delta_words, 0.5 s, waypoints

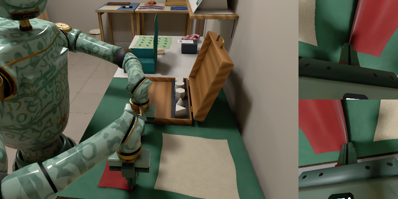R -60 555 377, 0 100 -1, 100 0 -7, 2. L -39 555 592, -1 100 0, -100 -1 8, 2. Base. Camera 1360, -1 56 83, 100 1 0

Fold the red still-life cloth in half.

R down 2 tipaway 0 open 28 L right 0 tipaway 0 open 28 B500500500
